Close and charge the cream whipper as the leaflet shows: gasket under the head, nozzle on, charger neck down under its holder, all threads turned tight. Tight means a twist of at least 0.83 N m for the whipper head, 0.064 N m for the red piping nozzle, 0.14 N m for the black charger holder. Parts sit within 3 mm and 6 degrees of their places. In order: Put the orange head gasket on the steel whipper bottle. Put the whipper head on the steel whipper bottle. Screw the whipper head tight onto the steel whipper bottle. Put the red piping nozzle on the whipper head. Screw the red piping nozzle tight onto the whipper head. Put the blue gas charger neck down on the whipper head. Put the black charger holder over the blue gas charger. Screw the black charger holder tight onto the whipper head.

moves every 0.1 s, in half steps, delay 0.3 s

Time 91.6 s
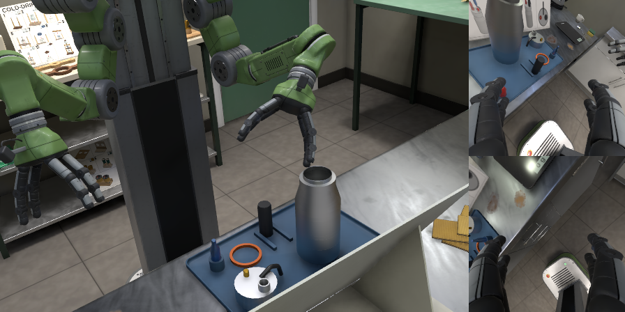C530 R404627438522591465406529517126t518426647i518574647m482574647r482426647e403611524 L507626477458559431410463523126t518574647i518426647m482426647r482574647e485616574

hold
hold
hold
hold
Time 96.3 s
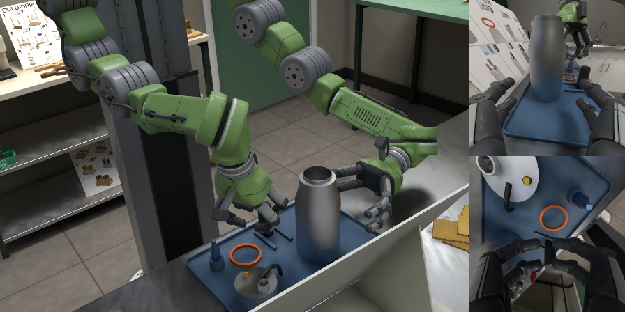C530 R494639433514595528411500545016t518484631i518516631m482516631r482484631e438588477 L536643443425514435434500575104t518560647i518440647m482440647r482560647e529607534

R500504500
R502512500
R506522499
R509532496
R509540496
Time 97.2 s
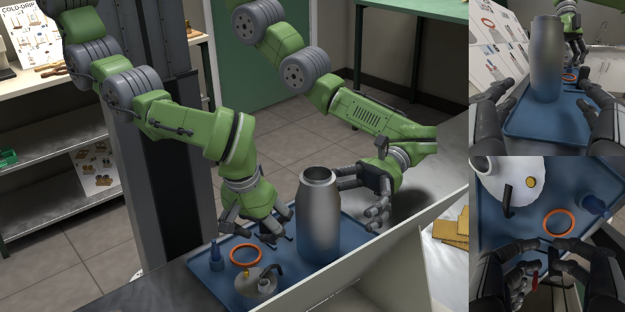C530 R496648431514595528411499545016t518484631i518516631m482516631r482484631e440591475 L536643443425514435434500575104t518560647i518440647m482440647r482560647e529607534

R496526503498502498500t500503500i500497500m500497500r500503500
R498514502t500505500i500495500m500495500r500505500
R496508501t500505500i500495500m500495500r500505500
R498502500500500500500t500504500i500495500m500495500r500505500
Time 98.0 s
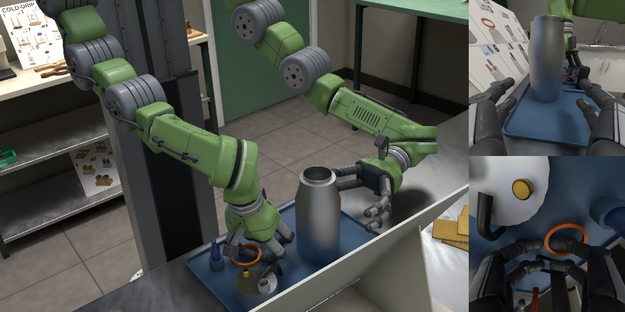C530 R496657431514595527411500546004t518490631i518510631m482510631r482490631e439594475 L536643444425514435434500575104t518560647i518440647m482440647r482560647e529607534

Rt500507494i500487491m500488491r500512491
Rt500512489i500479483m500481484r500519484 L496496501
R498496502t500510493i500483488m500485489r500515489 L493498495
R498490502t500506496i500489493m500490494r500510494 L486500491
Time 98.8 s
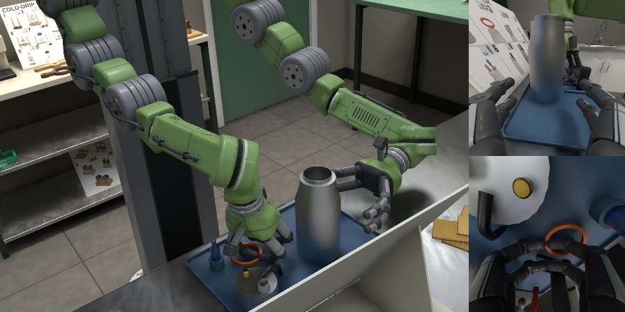C530 R496656432514595527411500546000t518492630i518508631m482506629r482494629e439594475 L534643442425514435434500575104t518560647i518440647m482440647r482560647e528608533

R496436503499518504500 L452506463
R495426503499526504500t500507496i500488492m500489493r500511493 L454506462t500498500i500502500m500502500r500498500
R495416503497536505500t500509494i500486490m500487491r500513491 L456506464t500496501i500506501m500506501r500494501
R493410504497544507500t500510493i500484488m500485489r500515489 L459504467t500499500i500502500m500502500r500498500
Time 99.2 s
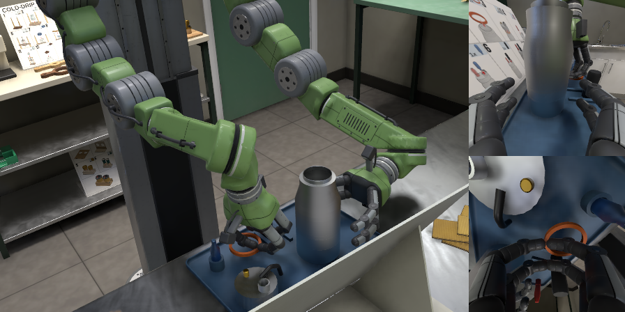C530 R496648431515596526414500551000t518491630i518507630m482506630r482494630e439592476 L526645434426514434434500575104t518560647i518440647m482440647r482560647e524608529

R493404504497550507500t500512492i500481486m500483487r500517487 L464504474t500496501i500506501m500506501r500494501
R495402503497554507500t500513491i500479484m500481485r500519485 L472502481t500500499i500500499m500500499r500500499
R496404503497556507500t500514490m500480484r500520484e502454508 L481502487t500497499i500503499m500503499r500497499
R500410502497558505500t500515490i500477483m500479484r500521484e502444508 L488500492t500498499i500503499m500503499r500497499e502494487
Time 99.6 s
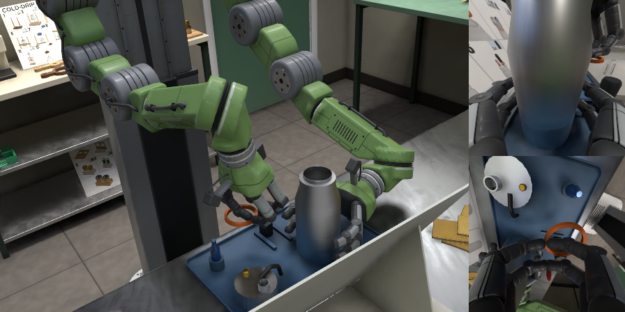C530 R495631431517597519431498572000t518491630i518507630m482506629r482494629e437588479 L517646427426514434434500575098t518557647i518444647m482444647r482557647e522607525

R510424498496558503500e505450507 Lt500496500i500505500m500505500r500495500
R521440494496558503500e515466501 Lt500496500i500505500m500505500r500494500
R535456489498560500500e527482493 Lt500496500i500506500m500506500r500494500
R546472485498562498500e533496489 Lt500497500i500505500m500505500r500495500
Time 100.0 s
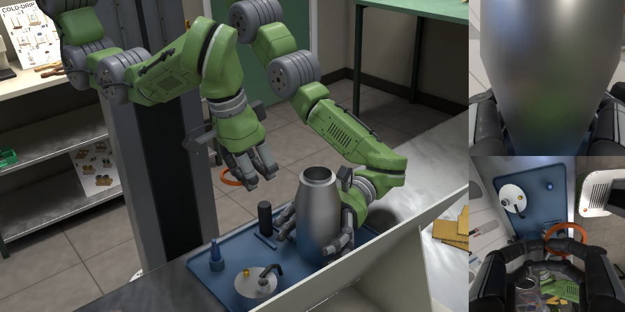C530 R496610431520598507470499595000t518492630i518508631m482505629r482495629e437578481 L514647424426514434434500575090t518554646i518448646m482448646r482552646e521606523

R553484481497562495500e540510486 Lt500497500i500505500m500505500r500495500e500504500
R559490480496562493500e542514488 Lt500497500i500505500m500505500r500495500e502496498
R558496482496558493500 Lt500496500i500505500m500505500r500495500
R556500483496554491500 Lt500496500i500505500m500505500r500495500
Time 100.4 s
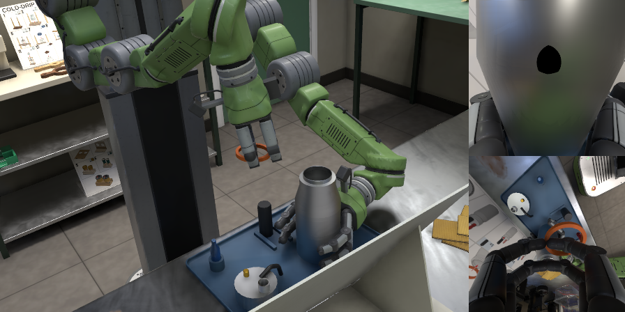C530 R503604428521598498507501600000t518492630i518507631m482505629r482495629e443577480 L514647424426514434434500575081t518550646i518453646m482453646r482547646e521607524

R548500484496546491500 Lt500496500i500505500m500505500r500495500
R538500488496538493500 Lt500496500i500505500m500505500r500495500
R527500491497528495500 Lt500495500i500505500m500505500r500495500
R515500495499518494500 Lt500495500i500505500m500505500r500495500
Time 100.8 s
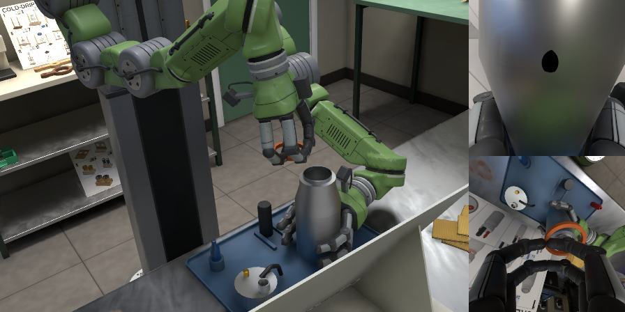C530 R515604423522597487546501589000t518492630i518507631m482505629r482495629e451578478 L514647424426514434434500575071t518545646i518459646m482459646r482541646e521607524

R506498499499508496500t500513491i500478483m500482487r500519487 Lt500495500i500505500m500505500r500495500
Rt500509494i500483488m500487492r500514492 Lt500495500i500505500m500505500r500495500
Rt500506496i500488492m500491495r500509495 Lt500495500i500505500m500505500r500495500
Lt500495500i500505500m500505500r500495500
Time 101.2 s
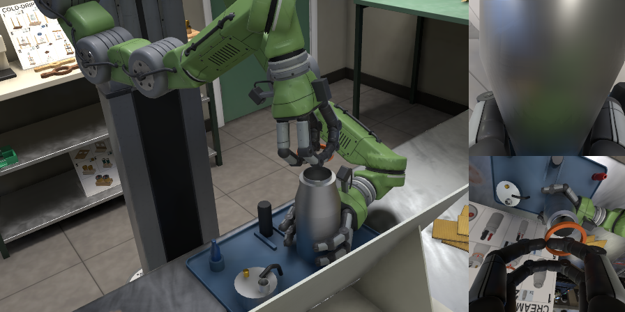C530 R521604421523596483561500579000t518492630i518507631m482505629r482495629e454578478 L514647424426514434434500575059t518540646i518464646m482464646r482535646e521607524

Lt500495500i500499500m500505500r500495500
Lt500501500m500505500r500495500
Lm500505500r500501500
Lm500501500
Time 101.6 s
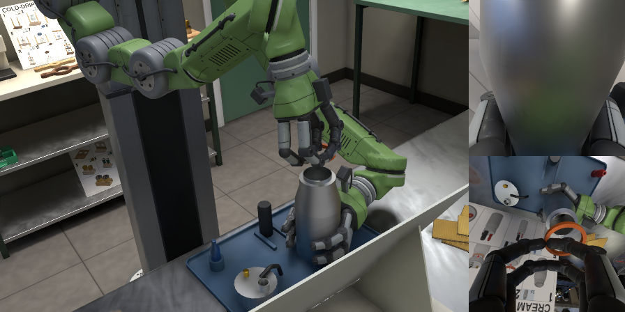C530 R521604421523596482561500579000t518492630i518507631m482505629r482495630e454578478 L514647424426514434434500575049t518534646i518469647m482470647r482530647e521607524

Lt500488498i500516497m500514496r500485496
Lt500477494i500531490m500528489r500469489
Lt500470490i500539484m500537482r500461482
Lt500475491i500527489r500465485
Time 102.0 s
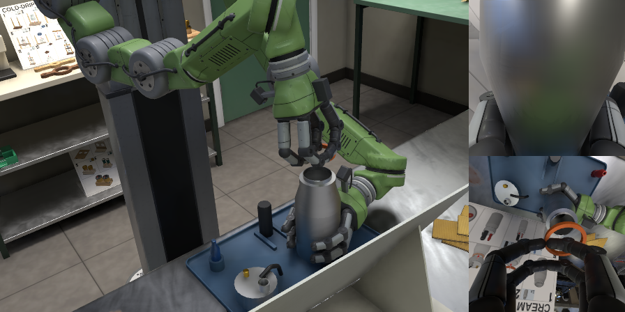C530 R521604421523596482561500579000t518492630i518507631m482505629r482495630e454578478 L514647424426514434434500575052t518535646i518467646m482473647r482530647e521607524

R496498501 L496498503500500500500t500477492i500520494m500532486r500468486
R495498503 Lt500478493i500518496m500530488r500469488
hold
hold
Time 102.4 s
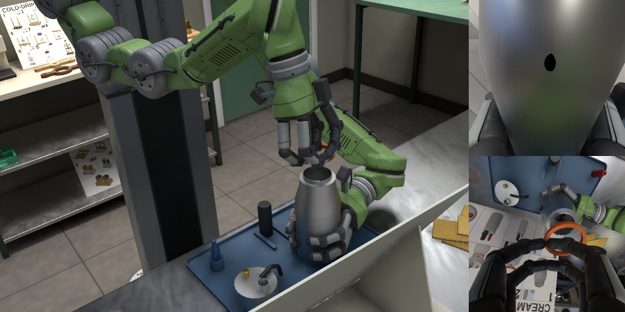C530 R521604421523596482561500579000t518492630i518507631m482505629r482495630e454578478 L514647424426514434434500575029t518526644i518482641m482479643r482522643e521607524

hold
R496504503 L498498502
R496510503
R496522503502502502500
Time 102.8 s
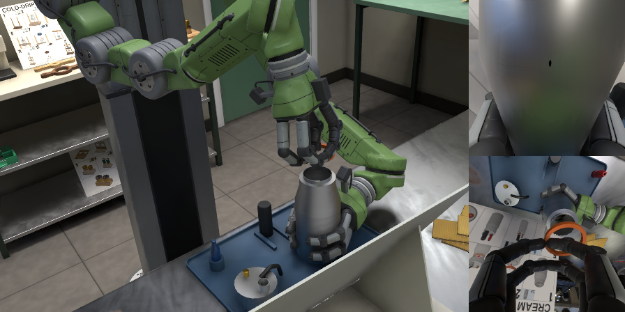C530 R521604422523596482561500579000t518492630i518507631m482505629r482495630e454579478 L514647424426513434434500575030t518527644i518481642m482479643r482522643e521607524

R499530504
R499532504
R497530505
R496520503500498500500
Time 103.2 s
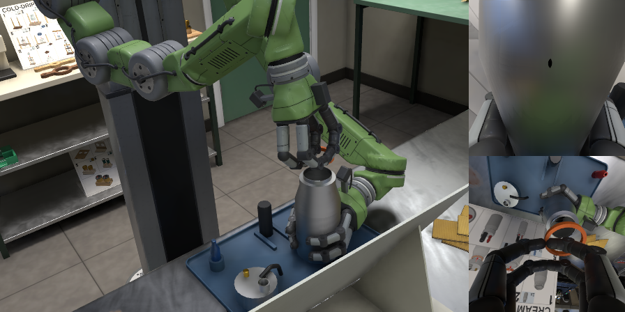C530 R521607422522596483562500579000t518492630i518507631m482505629r482495630e454581478 L514647424426513434434500575030t518527644i518481642m482479643r482522643e521606524

R498516502
R498510500
R498506500t500505497i500491494m500493496r500507496
Rt500502499i500497498m500497499r500503499
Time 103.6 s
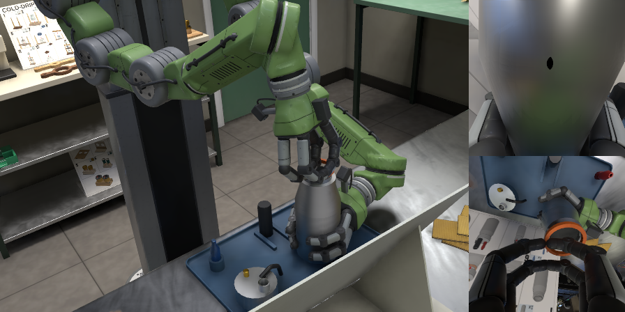C530 R521613422522596484561500579000t518492630i518507631m482505629r482495630e453583479 L514647424426513434434500575030t518527644i518481642m482479643r482522643e521607524

Rt500499500i500501500m500501500r500499500
hold
Rt500498500i500502500m500501499r500498499
Rt500497499i500503500m500502499r500498499
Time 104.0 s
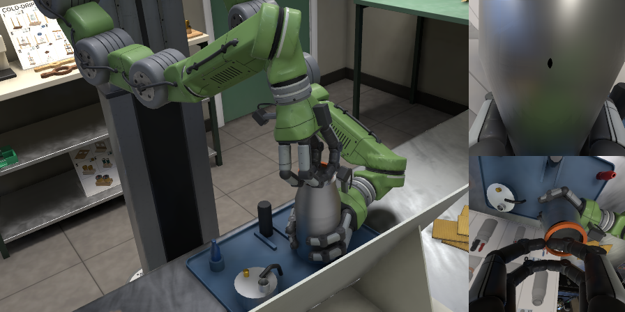C530 R521614422522596484561500579000t518491631i518507631m482506630r482494630e453584479 L514647424426513434434500575030t518527644i518481642m482479643r482522643e521606524

Rt500494500i500507500m500506500r500494500 Lt500477492i500519496m500531487
Rt500496500i500508500m500506501r500494501
Ri500507500m500505501
Ri500505501m500503501
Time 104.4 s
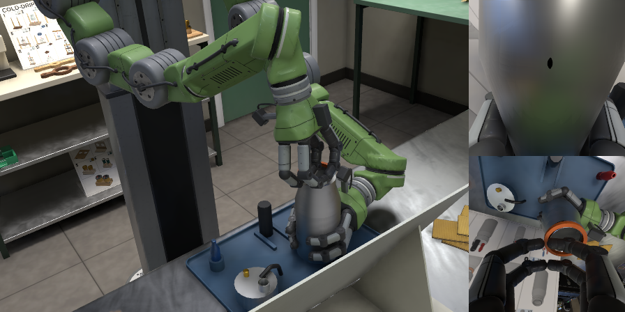C530 R521614422522596484561500579005t518488630i518509630m482508629r482492629e453584479 L514647424426513434434500575030t518527644i518481642m482479643r482522643e521607524

Ri500501500
R496496503i500498500r500499500
R496492503
R498480500
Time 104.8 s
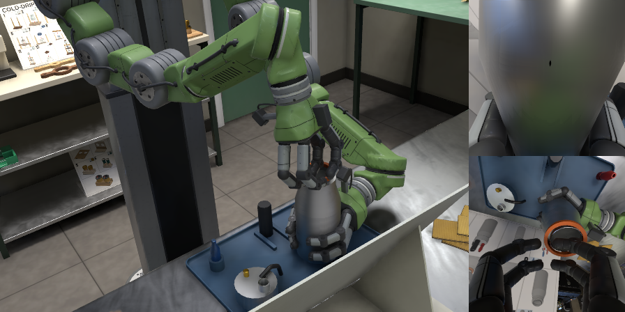C530 R521614422522596484561500579016t518485631i518517631m482513630r482486630e453584479 L514647424426513434434500575030t518527644i518480642m482479643r482522643e521607524

R498470500
R498458500
R496454503
R498460502
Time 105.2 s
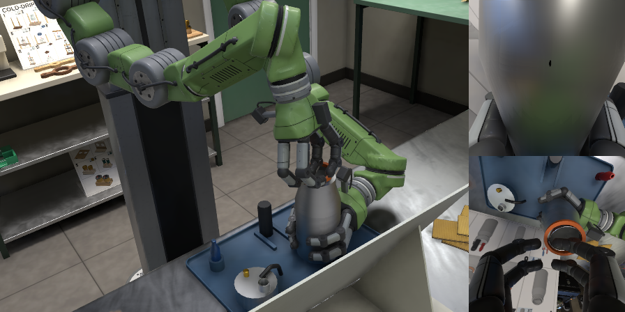C530 R521612422522596484561499579014t518485631i518515630m482514630r482486630e453582479 L514647424426513434434500575030t518527644i518480642m482479643r482522643e521607524

R496474503
R498486502
R498492500
hold
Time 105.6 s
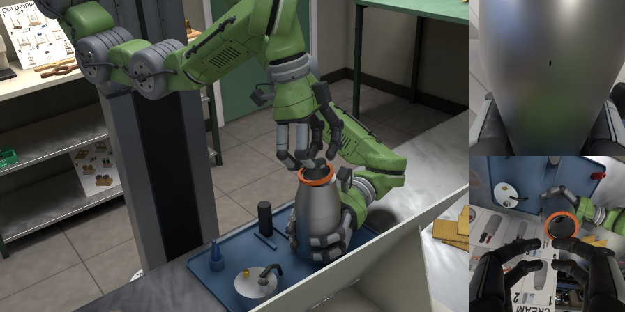C530 R521604422522596484561499579014t518485631i518515630m482514630r482486630e454578478 L514647424426513434434500575030t518527644i518480642m482479643r482522643e521607524

hold
R495502503500504500500t500499500i500502500m500502500r500498500
R495504503500510500500
R495506503500518500500
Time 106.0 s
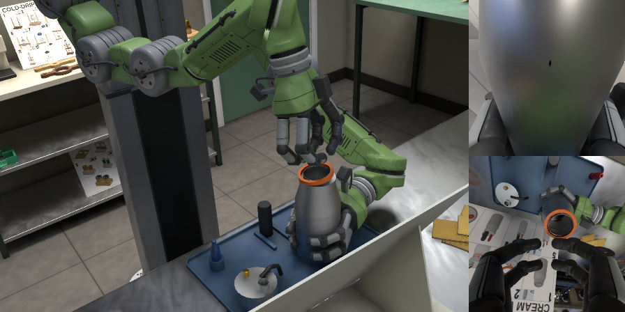C530 R521603422522596484561500579014t518485631i518515630m482514630r482486630e455577478 L514647424426513434434500575030t518527644i518480642m482479643r482522643e521607524

R493510504500526500500
R491516506500534500500
R489520506500540500500 Lt500476491i500519496
R489520506500542500500
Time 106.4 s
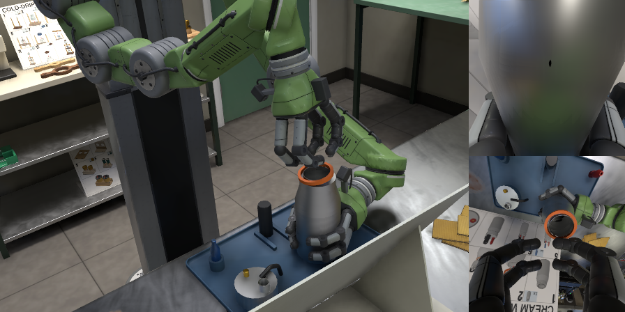C530 R520604422520596482568500573016t518484631i518516630m482516631r482484631e455579479 L514647424426513434434500575030t518527644i518480642m482479643r482522643e521607524

R489520506500542500500
R489520506498536500500
R491522506498530500500
R493522504500520500500
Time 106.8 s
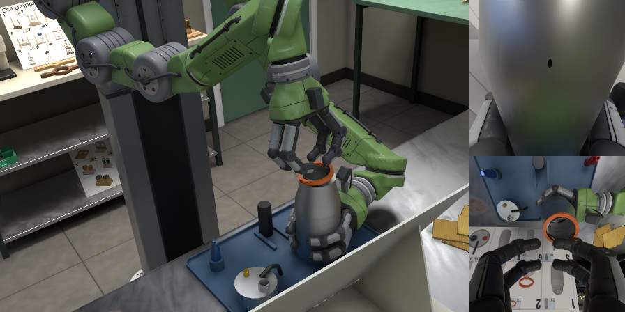C530 R518608423515596477586499552016t518484631i518516630m482516631r482484631e455582481 L514647424426513434434500575031t518526644i518480643m482479643r482522643e521607524

R496516503500512500500
R498512502500506500500
R501510504
R503506504
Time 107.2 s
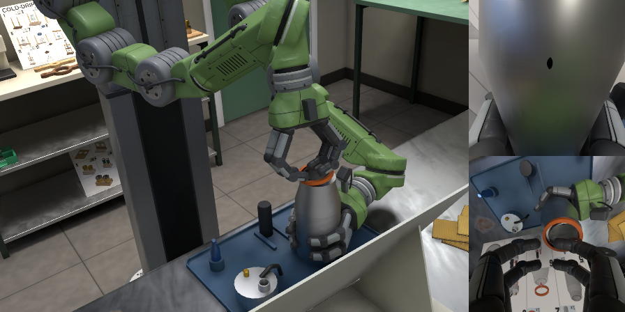C530 R517613423510596474594500534016t518484631i518516630m482516631r482484631e455585483 L514647424426513434434500575031t518526644i518480643m482479643r482522643e521607524

R505502503
R505500503
R503498504
hold
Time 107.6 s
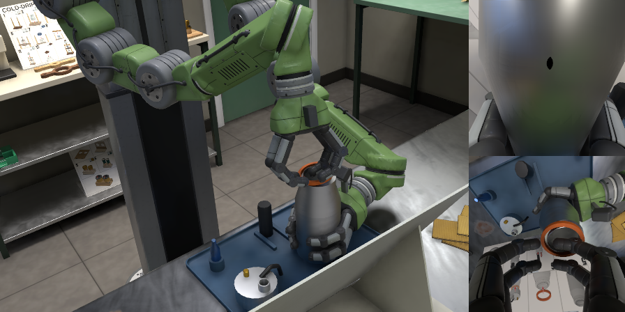C530 R518615424509596474595500533016t518484631i518516630m482516631r482484631e456586483 L514647424426513434434500575031t518526644i518480643m482479643r482522643e521607524

R498494502
R496490503
R496482501
R496474501
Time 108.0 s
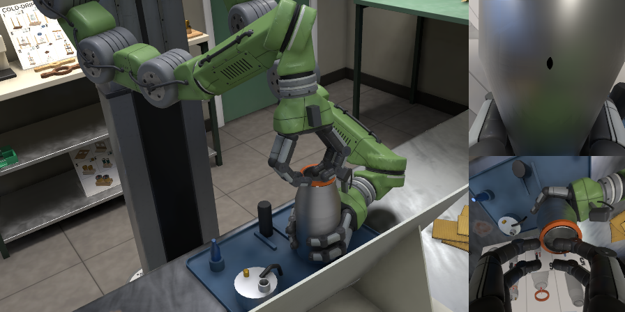C530 R519615424509596474595500533016t518484631i518516630m482516631r482484631e456585483 L514647424426513434434500575031t518526644i518480643m482479643r482522643e521607524

R496464501
R498460500
R498462502
R498470502
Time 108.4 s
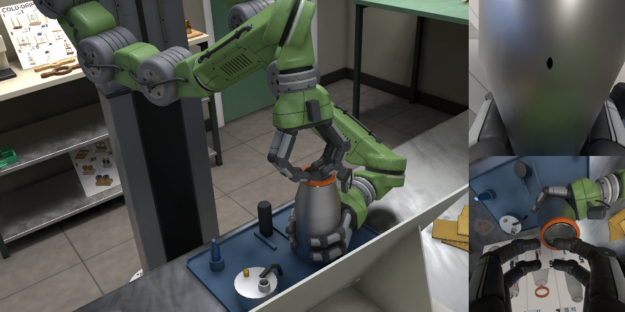C530 R519611424509596474595500533016t518484631i518516630m482516631r482484631e457583482 L514647424426513434434500575031t518526644i518480643m482479643r482522643e521607524

R498480502
R498490500
hold
hold
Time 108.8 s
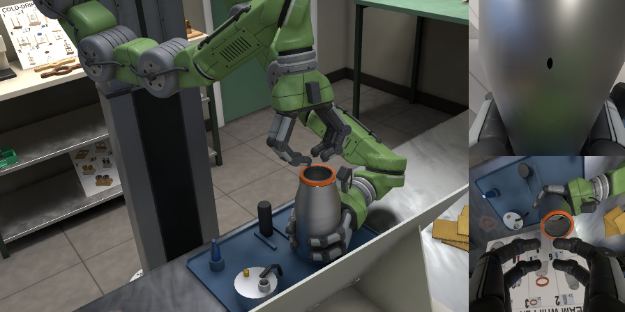C530 R519605424509596474595500533016t518484631i518516630m482516631r482484631e458579482 L514647424426513434434500575031t518526644i518480643m482479643r482522643e521607524

hold
Rt500497502i500502502m500503502r500498502
Rt500486511i500514511m500514511r500486511
Rt500470517i500535518m500535518r500465518
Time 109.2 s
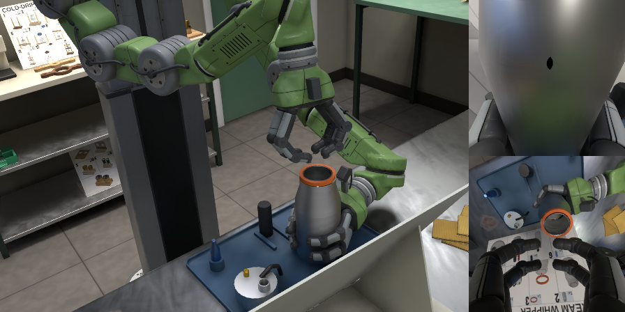C530 R519604424509596474595500533016t518484631i518516630m482516631r482484631e458579482 L514647424426513434434500575031t518526644i518480643m482479643r482522643e521607524

Rt500452513i500545514m500545514r500455514
Rt500461506i500540506m500540506r500460506
Rt500475500i500526499m500526499r500474499
Rt500488498i500514498m500514498r500486498
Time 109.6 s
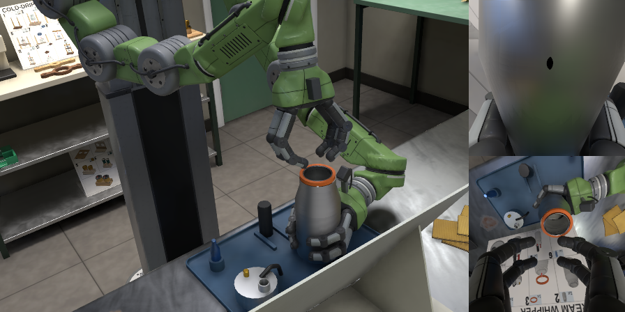C530 R519604424509596474595500533060t519463645i518538646m482538646r482462646e458579482 L514647424426513434434500575031t518526644i518480643m482479643r482522643e521607524

hold
hold
R489498498500492502500t500503500i500498500m500499500r500501500 Lt500476490
R480498492501482506500t500513500i500492500m500492500r500508500
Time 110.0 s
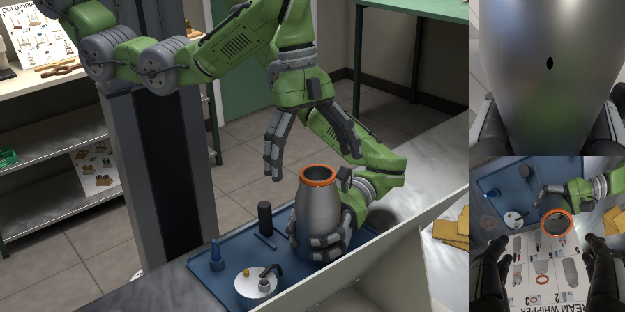C530 R519604424509596474595500533126t519428647i518573647m482572647r482428647e458579482 L514647424426513434434500575031t518526644i518480643m482479643r482522643e521607524

R464500481504466509500t500513500i500489500m500489500r500512500
R449504471505450513500t500510499i500489499m500490499r500510499
R437510461507432517500t500506499i500490499m500490499r500510499
R433520458508420521500t500504500i500489500m500490500r500510500
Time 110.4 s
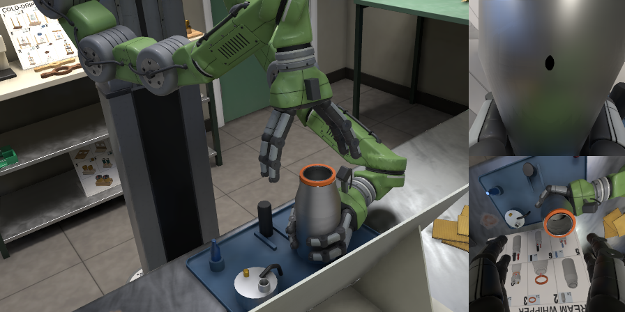C530 R517604423509597475591502541117t519435647i518568647m482568647r482431647e456578480 L514647424426514434434500575031t518526644i518480643m482479643r482522643e521607524

R435534458508414521500t500504500i500495500m500490500r500510500
R444552462510412518500t500505500i500495500m500495500r500505500
R453572469511412516500t500506500i500496500m500496500r500504500e480496473
R462586471511414514500t500502501i500487500m500489500r500511500e485502474
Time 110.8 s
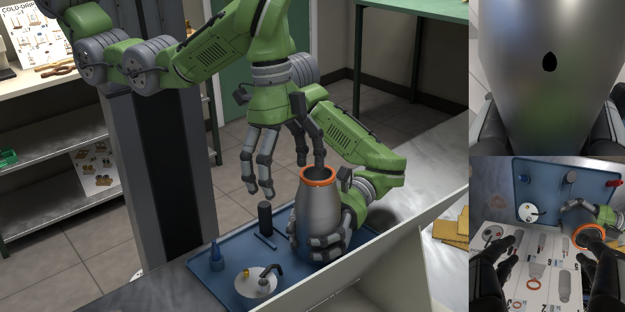C530 R504607415507599484560509580096t519444646i518555647m482556647r482445647e449575475 L514647424426514434434500575031t518526644i518480643m482479643r482522643e521607524

R469590476510424510500t500498500i500498500m500498500r500502500e491508475
R474584481507436507500t500501500r500499500e495512476
R481568487505452503500i500504500
R486554493502468502500
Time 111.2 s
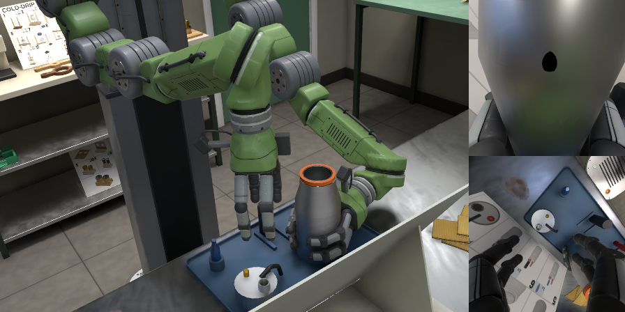C530 R495623408502600496502504600083t519448647i518547647m482547647r482453647e446575469 L514647424426514434433500575031t518526644i518480643m482479643r482522643e521606523

R493532497500484500500
R498518500
R498508502500500500500
hold
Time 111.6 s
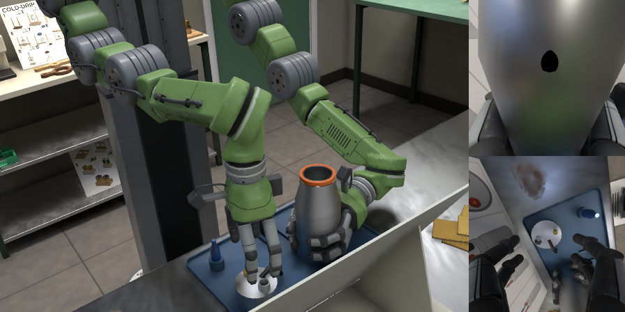C530 R492636405500600500471500596084t519449647i518550647m482549647r482450647e445578467 L514647424426514434433500575031t518526644i518480643m482479643r482522643e521606524

R498498502
hold
hold
hold
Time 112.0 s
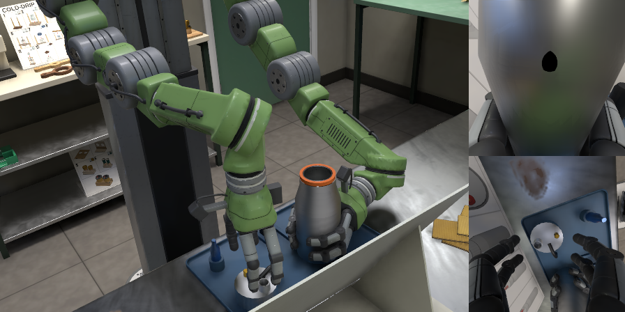C530 R492638405500600500470500596084t519450647i518550647m482549647r482450647e445578467 L514647424426514434434500575031t518526644i518480643m482479643r482522643e521606523

R498504502
R498512502
R498524502
R498532502
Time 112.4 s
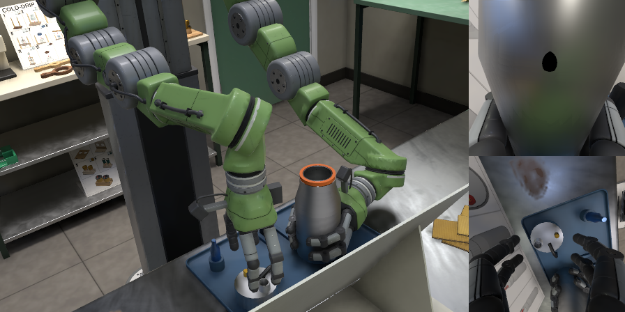C530 R492638405500600500470500596084t519450647i518550647m482549647r482450647e445578467 L514647424426514434434500575031t518526644i518480643m482479643r482522643e521606523

R498540502
R498540502
R496536503
R496526503t500505500i500497500m500497500r500502500
